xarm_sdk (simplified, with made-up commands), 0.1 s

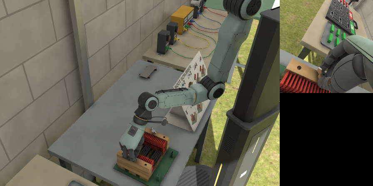R 87 507 948, 0 0 -100, -31 95 0, 8, tips 19 39 149, 31 68 150, 8 65 150, -14 52 67. Base. Camera -558 935 1942, 63 -45 -63, -57 -82 1
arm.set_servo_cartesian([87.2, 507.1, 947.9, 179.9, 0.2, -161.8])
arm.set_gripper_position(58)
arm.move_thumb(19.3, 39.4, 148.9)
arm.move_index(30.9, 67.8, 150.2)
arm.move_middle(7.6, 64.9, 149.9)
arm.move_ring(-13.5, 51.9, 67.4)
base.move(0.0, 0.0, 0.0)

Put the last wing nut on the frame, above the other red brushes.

arm.set_servo_cartesian([87.7, 506.4, 946.8, 179.9, 0.2, -169.8])
arm.set_gripper_position(0)
arm.move_thumb(21.6, 53.6, 144.9)
arm.move_index(29.2, 59.8, 147.3)
arm.move_middle(7.3, 58.6, 146.9)
base.move(-0.1, 0.0, 0.0)
